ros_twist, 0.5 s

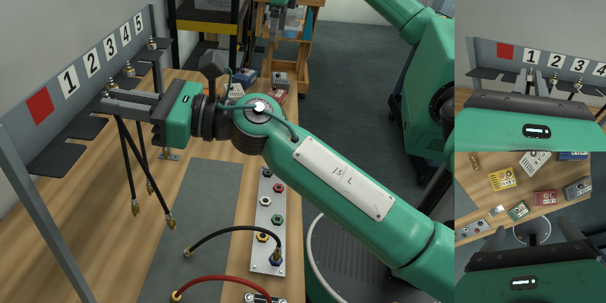R 572 -74 1115, 0 0 -100, 0 -100 0, 110. L 664 612 1211, 97 21 7, 21 -98 1, 18. Camera 379 922 1450, 25 -72 -64, -93 -35 4

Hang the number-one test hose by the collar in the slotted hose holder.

right_twist: {linear: {x: 0.000, y: 0.001, z: 0.000}, angular: {x: 0.00, y: 0.00, z: 0.00}}
right_gripper: {position: 0.110}
left_twist: {linear: {x: 0.069, y: 0.016, z: -0.011}, angular: {x: 0.00, y: 0.00, z: -0.02}}
left_gripper: {position: 0.000}
